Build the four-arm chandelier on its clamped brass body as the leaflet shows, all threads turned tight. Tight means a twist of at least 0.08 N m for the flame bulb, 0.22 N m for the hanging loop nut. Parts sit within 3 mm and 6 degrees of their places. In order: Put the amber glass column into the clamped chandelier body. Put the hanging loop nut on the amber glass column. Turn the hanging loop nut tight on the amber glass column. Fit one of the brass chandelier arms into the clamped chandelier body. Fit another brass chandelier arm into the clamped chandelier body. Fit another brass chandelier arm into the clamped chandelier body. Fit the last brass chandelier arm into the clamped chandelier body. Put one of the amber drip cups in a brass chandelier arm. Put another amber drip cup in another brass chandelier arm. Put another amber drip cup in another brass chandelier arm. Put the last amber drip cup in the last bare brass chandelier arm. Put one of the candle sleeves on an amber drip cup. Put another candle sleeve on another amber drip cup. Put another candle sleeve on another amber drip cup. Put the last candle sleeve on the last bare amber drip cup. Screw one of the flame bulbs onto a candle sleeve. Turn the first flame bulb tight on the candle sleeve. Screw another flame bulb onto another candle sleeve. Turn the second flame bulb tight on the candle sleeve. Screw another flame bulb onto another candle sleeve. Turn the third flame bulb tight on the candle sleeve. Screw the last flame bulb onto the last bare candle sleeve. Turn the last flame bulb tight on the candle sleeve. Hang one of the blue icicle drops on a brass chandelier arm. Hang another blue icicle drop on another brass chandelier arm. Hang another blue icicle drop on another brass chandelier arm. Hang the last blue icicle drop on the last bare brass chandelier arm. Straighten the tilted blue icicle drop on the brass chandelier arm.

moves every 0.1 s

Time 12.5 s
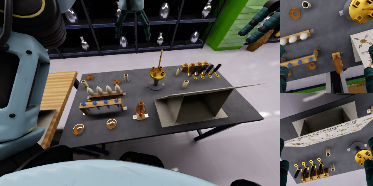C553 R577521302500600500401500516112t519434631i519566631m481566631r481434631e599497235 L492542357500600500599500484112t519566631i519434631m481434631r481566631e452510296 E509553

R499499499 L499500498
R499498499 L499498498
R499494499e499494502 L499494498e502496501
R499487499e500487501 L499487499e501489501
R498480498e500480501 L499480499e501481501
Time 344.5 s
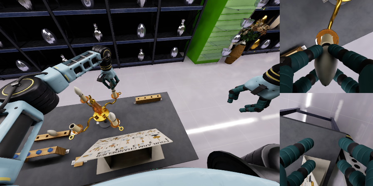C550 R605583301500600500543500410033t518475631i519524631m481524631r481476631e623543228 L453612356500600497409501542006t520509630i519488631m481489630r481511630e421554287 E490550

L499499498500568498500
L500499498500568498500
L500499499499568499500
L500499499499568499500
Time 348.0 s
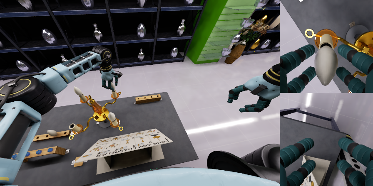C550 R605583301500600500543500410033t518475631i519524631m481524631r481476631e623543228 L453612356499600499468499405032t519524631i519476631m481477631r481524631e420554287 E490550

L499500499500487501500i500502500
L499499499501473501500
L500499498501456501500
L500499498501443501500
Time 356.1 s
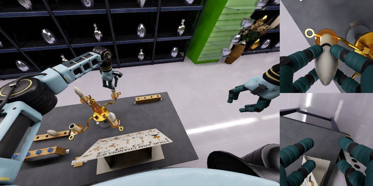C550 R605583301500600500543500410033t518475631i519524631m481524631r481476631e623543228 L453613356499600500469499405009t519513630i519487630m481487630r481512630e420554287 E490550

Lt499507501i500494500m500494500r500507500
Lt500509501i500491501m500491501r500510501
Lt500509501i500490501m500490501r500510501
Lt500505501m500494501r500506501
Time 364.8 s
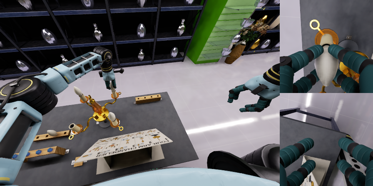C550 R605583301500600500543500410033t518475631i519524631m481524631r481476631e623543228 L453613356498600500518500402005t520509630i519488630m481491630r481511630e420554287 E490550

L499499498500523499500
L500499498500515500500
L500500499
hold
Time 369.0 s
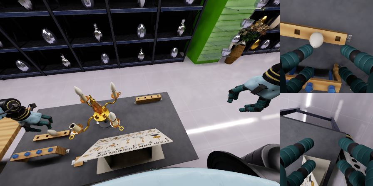C550 R605583302500600500543500410033t518475631i519524631m481524631r481476631e623544229 L353643299501600500594499534036t519526631i519474631m481473631r481527631e372558231 E490550

L479514489
hold
L497502498
L500500499
hold
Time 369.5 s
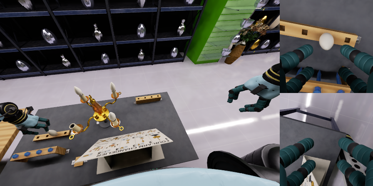C550 R605583302500600500543500410033t518475631i519524631m481524631r481476631e623544229 L349645297500600500594500534036t519526631i519474631m481473631r481527631e372559231 E490550

hold
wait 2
L502499500
hold
hold
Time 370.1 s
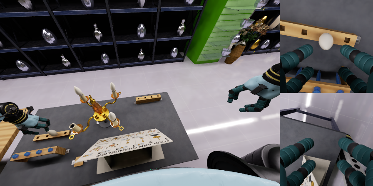C550 R605583302500600500543500410033t518475631i519524631m481524631r481476631e623544229 L350645298500600500594500534036t519526631i519474631m481473631r481527631e372559231 E490550

hold
hold
L499510500t500496500i500504500m500505500r500496500
L499521501
L499530501t500496500i500504500r500496500
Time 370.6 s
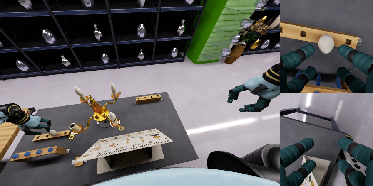C550 R605583302500600500543500410033t518475631i519524631m481524631r481476631e623544229 L350650298500600500594500534030t519523631i519477631m481477631r481524631e373560233 E490550

L500533501t500497499i500505499m500505499r500495499
L500533500t499500500i500501500m500501500r500500501
L500530499t500496499i500507498m500508498r500493498
L500524498t500501500i500499500m500499500r500501500e505509512
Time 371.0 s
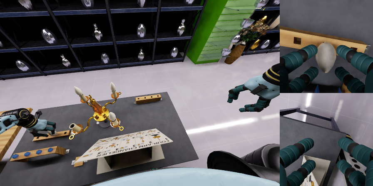C550 R605583302500600500543500410033t518475631i519524631m481524631r481476631e623544229 L349662298500600500594500534023t518520630i519481630m481482630r481520630e375566238 E490550

L500517498t500500501i500498501
L500509499m500496501r500503501
Lr500501501
hold
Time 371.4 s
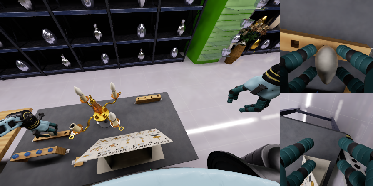C550 R605583302500600500543500410033t518475631i519524631m481524631r481476631e623544229 L349665298500600500594500534027t518521631i519478631m481479631r481522631e376567240 E490550

L501500499
hold
Lt500494500i500506500m500505500r500495500
hold
Lt500494500m500505500r500495500
Lt500494500i500506500m500505500r500495500
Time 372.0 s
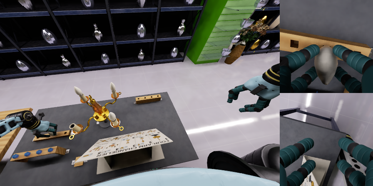C550 R605583302500600500543500410033t518475631i519524631m481524631r481476631e623544229 L349665298500600500594500534016t518516631i519483631m481483631r481517631e376567240 E490550

Lt500494500i500506500m500505500r500495500
Lt500499500i500506500m500499500r500495500
Li500501500m500499500r500495500
Lt500493497i500508496m500508497r500493497
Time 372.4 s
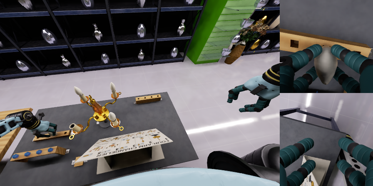C550 R605583302500600500543500410033t518475631i519524631m481524631r481476631e623544229 L349665298500600500594500534011t518514632i519486632m481483631r481513632e376567240 E490550

Lt500488495i500515493m500517493r500488494
Lt500487494i500518491m500519492r500484492
L500497499t500491496i500514494m500514494r500487494
L500488499r500488495
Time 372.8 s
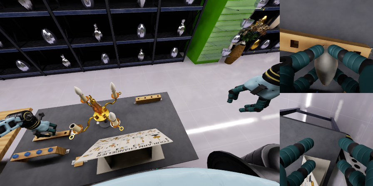C550 R605583302500600500543500410033t518475631i519524631m481524631r481476631e623544229 L349665298500600500594500534004t519509630i519489630m481486630r481512631e376567240 E490550

L501476499500499500500m500513495
L504464499500496500500
L510456499500491499500m500514494r500487494
L519451498500485499500t499491496i500515493m500516493r500485493
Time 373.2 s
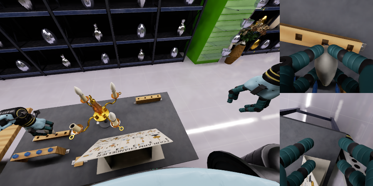C550 R605583302500600500543500410033t518475631i519524631m481524631r481476631e623544229 L351654298500600500592500538004t519509630i519489630m481486630r481512631e373562235 E490550

L528450498499480499500t499490496i500517492m500518492r500483492
L535450498499475499500t499489496i500518492m500519492
L539451498499472499500r500483492
L541452497500469499500
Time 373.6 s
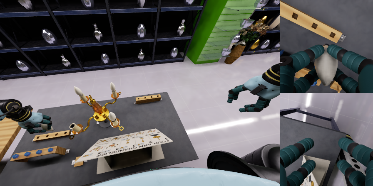C550 R605583302500600500543500410033t518475631i519524631m481524631r481476631e623544229 L362637298500600500578500563003t519509630i519489630m481487630r481512630e371556226 E490550

L542453497499467499500
L542453497499466499500
L543454498499466498500
L544455497500466498500
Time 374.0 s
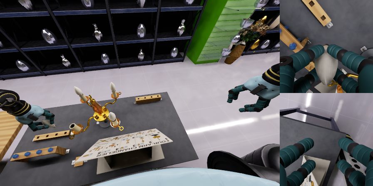C550 R605583302500600500543500410033t518475631i519524631m481524631r481476631e623544229 L377620297500600501546499589003t519509630i519489631m481487630r481512630e371553221 E490550

L545456497500467498500
L547459496499468499500
L550462495499470499500
L553471495499473499500
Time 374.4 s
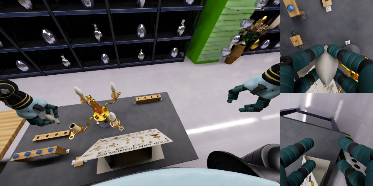C550 R605583302500600500543500410033t518475631i519524631m481524631r481476631e623544229 L393605296500600502508498600003t519509630i519490631m481487630r481512630e371551222 E490550

L554480494500477499500
L547492494500483498500
L537499494500488498500
L522502495
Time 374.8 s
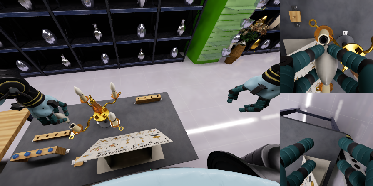C550 R605584302500600500543500410033t518475631i519524631m481524631r481476631e623544229 L410600294501600502485498599003t519509630i519489631m481487630r481512630e371551227 E490550

hold
Lt499493497i500512495m500512495r500488495
hold
L500500499
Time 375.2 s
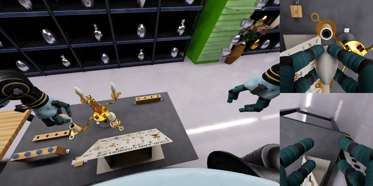C550 R605583302500600500543500410033t518475631i519524631m481524631r481476631e623544229 L413601294502600502483498598003t519509630i519489631m481487631r481512631e371551228 E490550

L499501499
L493506498
L486511497
L486516496
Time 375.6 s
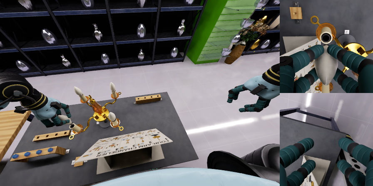C550 R605583302500600500543500410033t518475631i519524631m481524631r481476631e623544229 L410603293502600502483498599003t519509630i519489631m481487631r481512631e371552226 E490550

L490518497
L496517498
L499514499500500500500
L500511499
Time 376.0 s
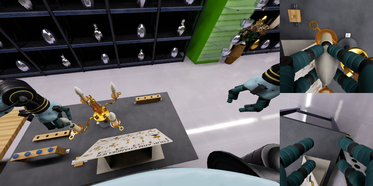C550 R605583302500600500543500410033t518475631i519524631m481524631r481476631e623544229 L408609293502600502483499599003t519509630i519489631m481487631r481512631e371553225 E490550

L500509499
L500506499
L500502499
Li500514493m500514494r500487494
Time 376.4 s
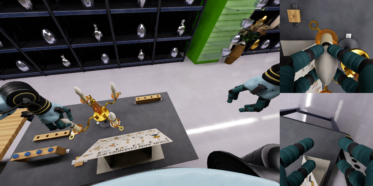C550 R605583302500600500543500410033t518475631i519524631m481524631r481476631e623544229 L408611293502600502483498598003t519509630i519489631m481487631r481512631e371553225 E490550

Lt499491496i500515493m500516493r500485493
Lt499490495i500517491m500517492r500483492
L500501499500502500500t499489495i500518491m500518492
L500501499500512500500r500483492
L500501500500526500500
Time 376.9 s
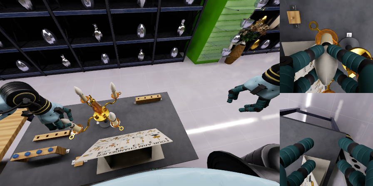C550 R605583302500600500543500410033t518475631i519524631m481524631r481476631e623544229 L408611293502600502491499600003t519508630i519489631m481487630r481512630e371553225 E490550

L500500500501543501500
L500500500501555501500
Re499500500 L500501500501563501500e500497501
L500501500501565501500
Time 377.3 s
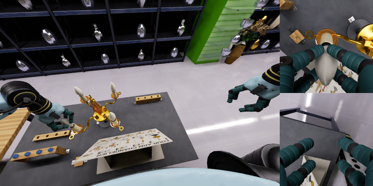C550 R605583302500600500543500410033t518475631i519524631m481524631r481476631e623543229 L408611294502600501555498583003t519508630i519489631m481487630r481512630e371553226 E490550

L501500500501565501500
L501500499501565501500
L501500499501565501500
L500500499501565501500
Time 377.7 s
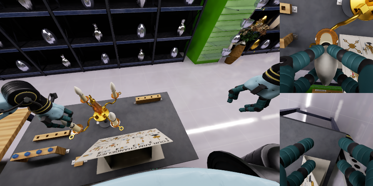C550 R605583302500600500543500410033t518475631i519524631m481524631r481476631e623543229 L409611293501600501598499518003t519508630i519489631m481487630r481512630e371552226 E490550

L501501499501565501500
L501500499501565501500
L501500499501565501500
L500500499501565501500
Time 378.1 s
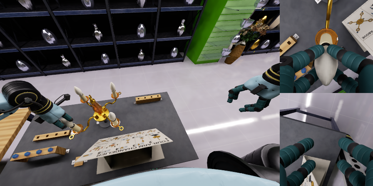C550 R605583302500600500543500410033t518475631i519524631m481524631r481476631e623543229 L409611293501600501581500441003t519508630i519489631m481487630r481512630e371553226 E490550

L500500499501565501500
L500500499501565501500
L500500499501565501500
L500500498500563501500e499497500
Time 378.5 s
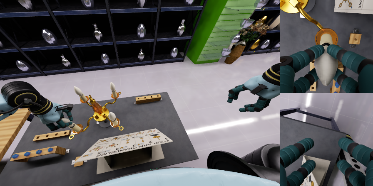C550 R605583302500600500543500410033t518475631i519524631m481524631r481476631e623543229 L409611293501600502513502401003t519508630i519489631m481487630r481512630e371553226 E490550

L500500498500554501500
L500500498500542501500
L500500499500525500500
hold
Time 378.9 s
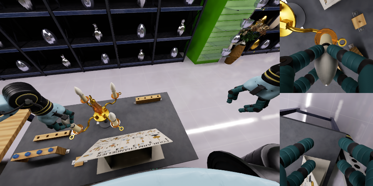C550 R605584302500600500543500410033t518475631i519524631m481524631r481476631e623543229 L409612293501600502466502406003t519508630i519490631m481487630r481512630e371553225 E490550

L500500499500503500500t499492496i500515493m500515493r500485493
Lt499494497i500512495m500512495r500488495
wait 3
Lt499495498i500510496m500511496r500490496
Lt499502499i500502498m500503498r500498498
Lt499510501i500492500m500494500r500507500
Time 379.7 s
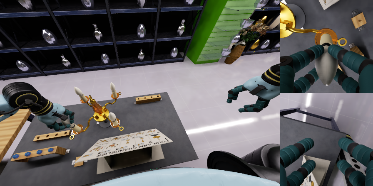C550 R605584302500600500543500410033t518475631i519524631m481524631r481476631e623543229 L409612293501600502465502406005t519510630i519489631m481487630r481513631e371553225 E490550

Lt499512501i500489501m500491501r500509501
Lt500512501i500488501m500490501r500509501
hold
Lt500502500i500497500m500497500r500503500
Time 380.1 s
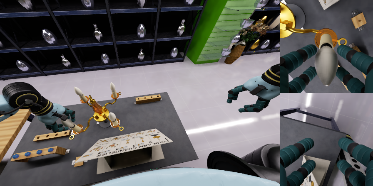C550 R605584302500600500543500410033t518475631i519524631m481524631r481476631e623543229 L409612293501600502465502406029t519523631i519478631m481478631r481522631e371553225 E490550

Lt500499500m500500501
L500499499500493500500m500501500r500499500
L500499499500481500500r500499500
L500500499500466499500
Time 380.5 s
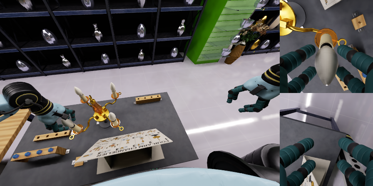C550 R605584302500600500543500410033t518475631i519524631m481524631r481476631e623543229 L409612293501600502474502404029t519522631i519477631m481478631r481522631e371553226 E490550

L500500499500451499500
L500500499499441499500
L500499500499436499500
L500499500499434499500
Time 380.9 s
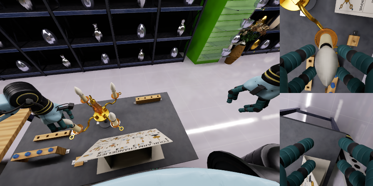C550 R605584302500600500543500410033t518475631i519524631m481524631r481476631e623543229 L409612293501600501539501408029t519522631i519477631m481478631r481522631e371553226 E490550

L499500499500434499500
L499500499500435499500
L499500499500435499500
L499499499499435499500
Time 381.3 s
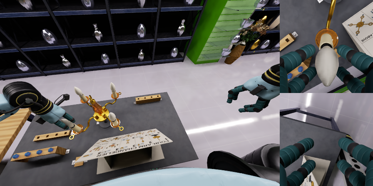C550 R605584302500600500543500410033t518475631i519524631m481524631r481476631e623543229 L409612294501600501594499466029t519522631i519477631m481478631r481522631e371554226 E490550

Re499500500 L499500499499434499500e500497500
Re500503502 L499500499499434499500
L499499499500434499500
L500499498499435499500
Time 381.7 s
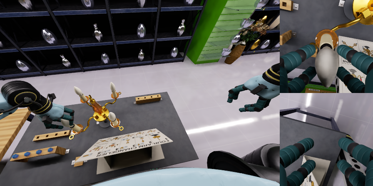C550 R605583302500600500543500410033t518475631i519524631m481524631r481476631e623543229 L408611294502600501589498545029t519522631i519477631m481478631r481522631e371552226 E490550

L500499498499435499500
L500500498499435499500
L499500498499434499500
L499500499499434499500
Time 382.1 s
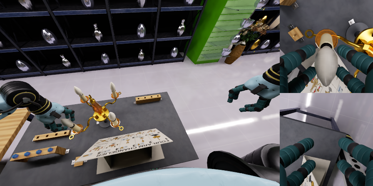C550 R605583302500600500543500410033t518475631i519524631m481524631r481476631e623543229 L408611293502600501528498596029t519522631i519477631m481478631r481522631e371553225 E490550

L500500498499434499500
L500500498499435499500
L500499498499435499500
L500499498499435499500e499498500
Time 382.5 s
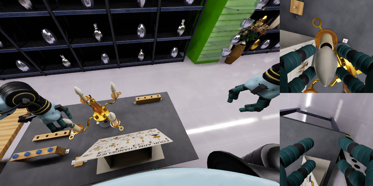C550 R605583302500600500543500410033t518475631i519524631m481524631r481476631e623543229 L408611293502600502449499586029t519522631i519477631m481478631r481522631e371553225 E490550

L500500498499434499500
L500500499499434499500
L501500499499434499500
L501499499499441499500
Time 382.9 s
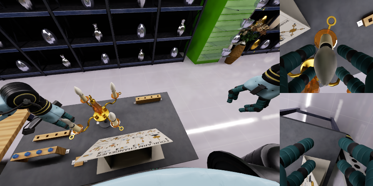C550 R605584302500600500543500410033t518475631i519524631m481524631r481476631e623543229 L408612293501600502402501522029t519522631i519477631m481478631r481522631e371553225 E490550

L501500498500451499500
L500499498500467499500
L500499499500482500500
hold
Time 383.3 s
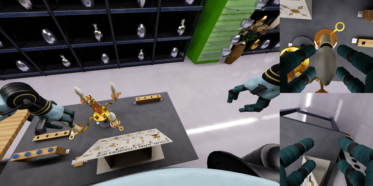C550 R605583302500600500543500410033t518475631i519524631m481524631r481476631e623543229 L408611293501600502403502475029t519522631i519477631m481478631r481522631e371553225 E490550

L500500499500499500500
hold
hold
Lt500496500i500505500m500505500r500495500
hold
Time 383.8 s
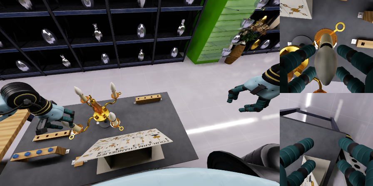C550 R605583302500600500543500410033t518475631i519524631m481524631r481476631e623543229 L408611293501600502404502474027t519521631i519478631m481479631r481521631e371553225 E490550

Lt500496500i500505500m500505500r500495500
Lt500496500i500505500m500505500r500495500
Lt500496500i500505500m500505500r500495500
Lt500496500i500505500m500505500r500495500
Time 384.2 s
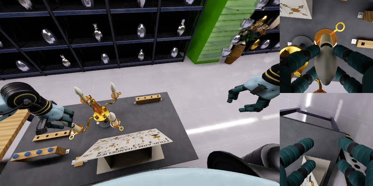C550 R605584302500600500543500410033t518475631i519524631m481524631r481476631e623543229 L408611293501600502403502474015t519516631i519484631m481484631r481515631e371553225 E490550

Lt500496500i500505500m500500499r500499500
Lt500495500i500506499
Lt500501500i500506499m500499499r500500499
Li500506499
Li500506499
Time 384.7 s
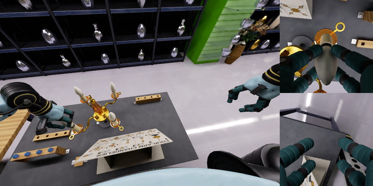C550 R605584302500600500543500410033t518475631i519524631m481524631r481476631e623543229 L409611293501600502403502474011t519515631i519488632m481484631r481516631e371553225 E490550

Li500507499
Lm500499500
Li500507499r500499500
Lt500495498i500509496m500506498r500492497
Lt500491496i500515492m500514495r500485494
Lt500487494i500521488m500519492r500479490
